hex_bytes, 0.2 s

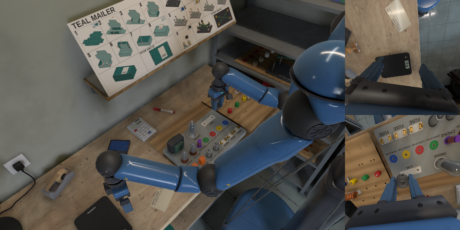R 170 896 891, 1 100 0, -81 1 -59, 33. L -231 834 387, 0 100 0, 40 0 -92, 94. Base. Camera 1880, -5 73 68, 100 7 0

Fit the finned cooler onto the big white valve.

7CCAB17797E9803769FFF800800800800800800000800800800
